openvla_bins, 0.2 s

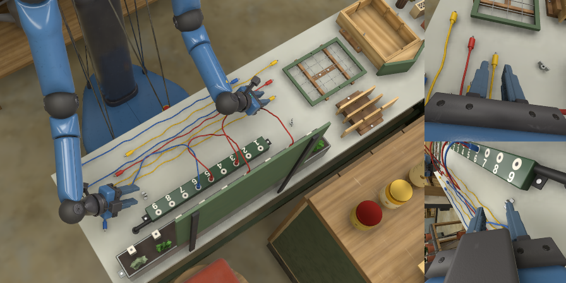R -254 171 1582, 68 -13 72, -18 92 34, 38. L 181 -154 1759, 60 -14 79, 55 78 -28, 26. Base. Camera 1620, 6 -37 -93

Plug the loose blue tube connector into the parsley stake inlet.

128 128 128 184 117 187 102 128 128 128 128 128 128 69 128 128 128
